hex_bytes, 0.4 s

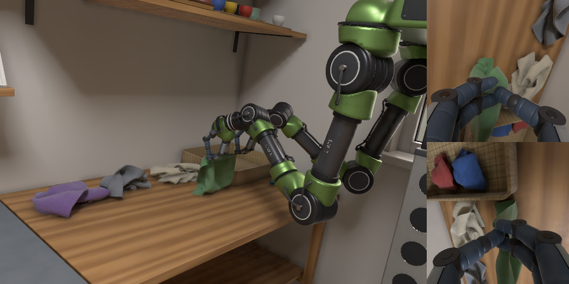R 146 365 1442, -31 91 29, 66 42 -62, 0, tips 0 -1 140, 12 6 144, -12 2 143. L 35 364 1320, -32 90 28, -75 -42 51, 0, tips 0 4 140, 12 -8 144, -12 -6 144. Base. Camera 533, 3 23 97, 99 -13 0

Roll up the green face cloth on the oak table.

812AC98CD7418107F9FFF8008008008008008008008008008525388D48B380F829FFF800800800800800800800800800800800800
